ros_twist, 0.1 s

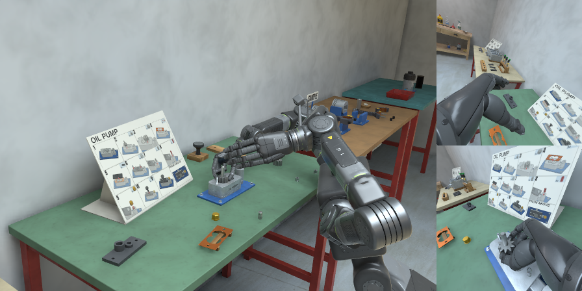R 531 -48 66, -15 71 -69, 97 23 2, 19, tips 18 23 124, 15 69 125, 6 45 63, -10 43 56, -22 42 51. L 408 299 308, 82 -28 -49, -40 -90 -16, 96, tips 15 12 123, 21 -106 124, 4 -106 125, -13 -107 122, -28 -104 102. Base. Camera 205 1412 714, 22 -92 -33, -97 -25 5

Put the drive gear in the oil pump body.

right_twist: {linear: {x: -0.001, y: 0.001, z: 0.005}, angular: {x: 0.00, y: 0.03, z: -0.02}}
right_gripper: {position: 0.021}
right_thumb: {thumb_x: -0.004, thumb_y: -0.012, thumb_z: 0.000}
right_index: {index_x: -0.004, index_y: 0.017, index_z: 0.001}
right_middle: {middle_x: 0.000, middle_y: 0.000, middle_z: 0.000}
right_ring: {ring_x: 0.000, ring_y: 0.000, ring_z: 0.000}
right_little: {little_x: 0.000, little_y: 0.000, little_z: 0.000}
left_twist: {linear: {x: 0.000, y: -0.003, z: 0.001}, angular: {x: 0.00, y: 0.00, z: 0.00}}
left_gripper: {position: 0.096}
left_thumb: {thumb_x: 0.000, thumb_y: 0.000, thumb_z: 0.000}
left_index: {index_x: 0.000, index_y: 0.000, index_z: 0.000}
left_middle: {middle_x: 0.000, middle_y: 0.000, middle_z: 0.000}
left_ring: {ring_x: 0.000, ring_y: 0.000, ring_z: 0.000}
left_little: {little_x: 0.000, little_y: 0.000, little_z: 0.000}
cmd_vel: {linear: {x: 0.000, y: 0.000}, angular: {z: 0.00}}
